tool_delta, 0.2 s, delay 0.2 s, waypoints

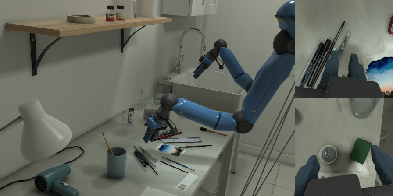R 327 470 1947, -54 84 9, 17 0 99, 94. L 45 643 1361, -33 91 27, 76 8 64, 21. Camera 716, 2 31 95, 100 -6 0

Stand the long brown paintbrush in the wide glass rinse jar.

R500500500500499501500 L428455477490472518500
